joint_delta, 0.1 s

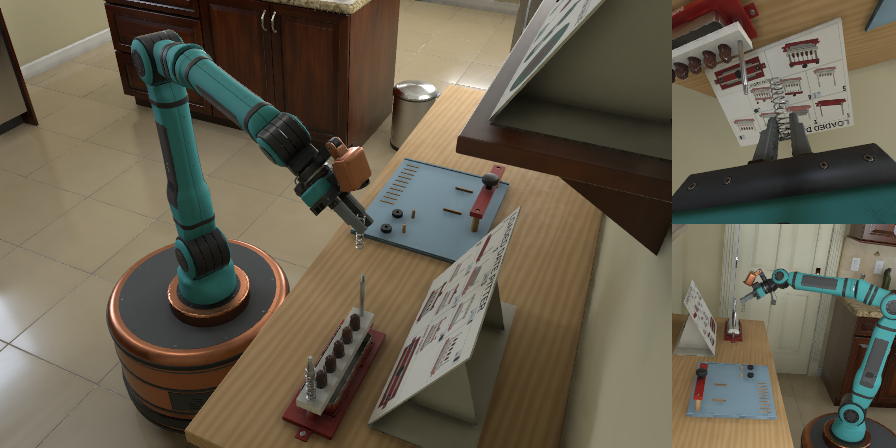R joints 10 -11 105 28 38 -35, 714 -53 247, 79 15 -59, -18 98 0, 16. Base. Camera 1278 -783 948, -52 60 -61, 75 66 1

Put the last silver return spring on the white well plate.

R543533459519518474496 B500500500
